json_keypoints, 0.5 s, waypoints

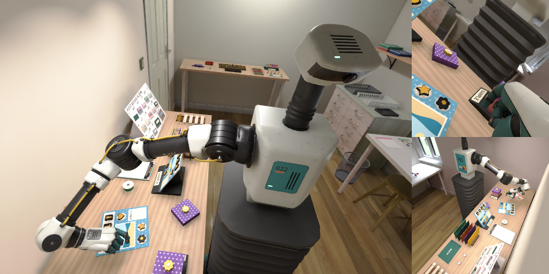R 150 -507 92, -11 28 -95, -35 89 30, 43, tips 15 7 119, 15 87 120, 7 43 74, -10 40 66, -22 39 59. Base. Camera 495 -191 888, -81 -8 -59, -16 98 9
{"arm": {"points": [163.7, -540.6, 206.8, 161.3, -534.8, 82.9, 139.4, -479.2, 101.8], "thumb": [15.4, 7.1, 118.8], "index": [15.1, 86.6, 120.2], "middle": [6.6, 43.1, 74.1], "ring": [-9.8, 40.0, 65.8], "little": [-21.6, 38.9, 59.2]}, "base": [0.0, 0.0, 0.000]}

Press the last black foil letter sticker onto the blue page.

{"done": true}
